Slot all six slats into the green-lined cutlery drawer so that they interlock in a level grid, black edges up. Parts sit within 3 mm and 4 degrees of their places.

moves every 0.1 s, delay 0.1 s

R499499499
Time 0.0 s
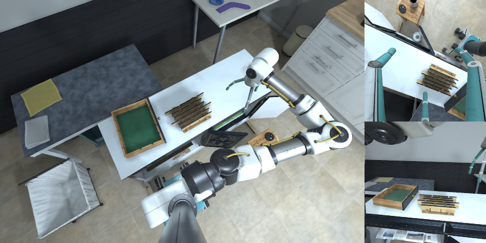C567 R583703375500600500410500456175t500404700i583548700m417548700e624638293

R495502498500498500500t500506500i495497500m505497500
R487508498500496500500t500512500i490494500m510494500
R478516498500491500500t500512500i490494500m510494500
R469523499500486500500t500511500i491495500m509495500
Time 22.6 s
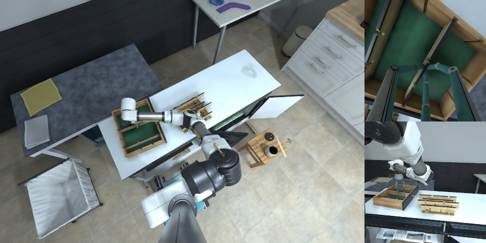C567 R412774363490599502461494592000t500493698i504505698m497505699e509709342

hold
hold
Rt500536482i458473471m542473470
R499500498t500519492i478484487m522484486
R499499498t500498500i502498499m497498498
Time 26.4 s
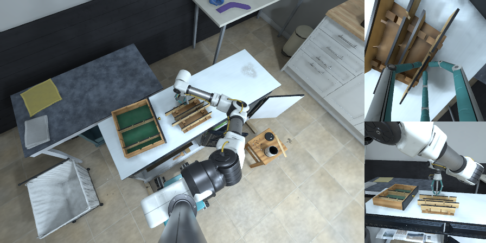C567 R498769404500600500449500586022t500483700i515509700m485509699e569695347

R500512498
R500507499
hold
hold
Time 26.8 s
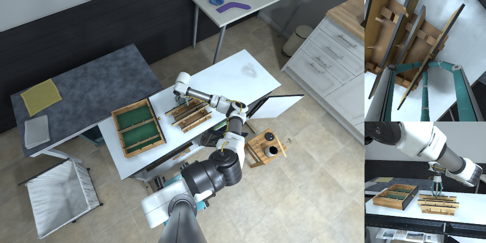C567 R498774404500600500449500586022t500483700i515509700m485509699e569696346

hold
Rt500504500i497498500m502499501
Rt500506500i495497500m504498501
Rt500506500m504498500
Rt500506500i495497500m506497500
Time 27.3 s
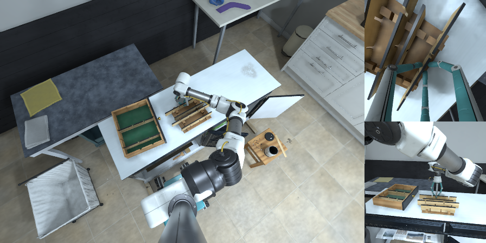C567 R498774404500600500449500586016t500486700i512507700m486508700e569696346

Rt500506500i495497500m505497500
Rt500501500i495497500m505497500
Rt500500499i494496499m500499499
Rt500504498i498498499m502498499
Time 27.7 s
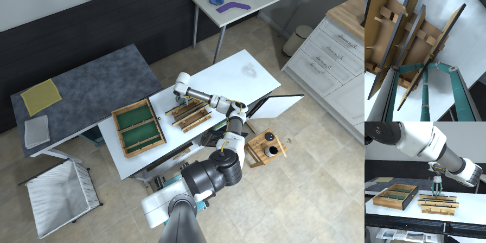C567 R498774404500600500449500586007t500489701i508506700m492506700e569696346

Rt500521492i482488491m520488491
Rt500535484i463477476m539477477
R500497498t500545476i451469463m548470465
R500490499i452470464
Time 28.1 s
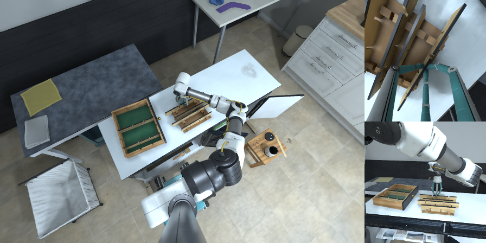C567 R498774404500600500449500586001t500492699i504505699m496505699e569696346

R500480499t500542477m547470465
R499464499i454470465
R497451498
R488444492500496500500t500541478
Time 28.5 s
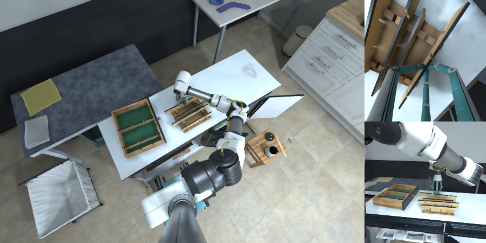C567 R498769404500600500449500586000t500493698i503505699m497505699e570695346

R476446484500490499500
R461461474500484499500
R448476467501479499500
R441489463501475499500e466503511
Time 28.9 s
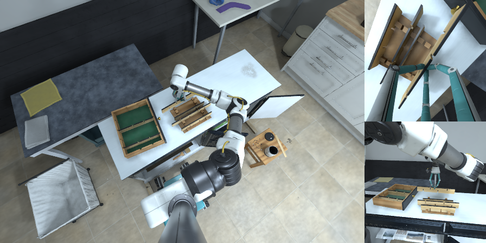C567 R491752400500600501441500581000t500493698i503505699m497505699e567691350

R438495461502471499500
R438497461502469499500
R438499461502467500500
R438499461502465500500
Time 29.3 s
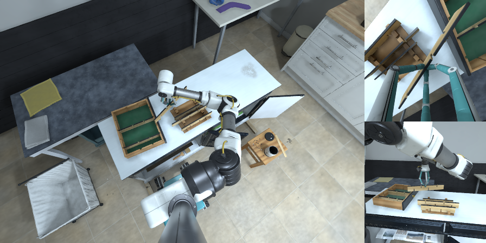C567 R471750389501600503419499559000t500493698i503505699m497505699e555692353

R438499461502465500500
R438498460502465501500
R438499460502465501500
R439499460502466501500
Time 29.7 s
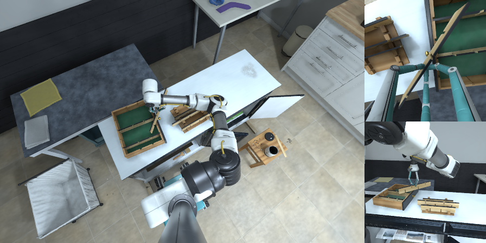C567 R451750377500600505403499523000t500493698i503505699m497505699e539693355

R439498461502467501500
R439499461502470501500e451495497
R439499462502473502500
R442502463502478502500
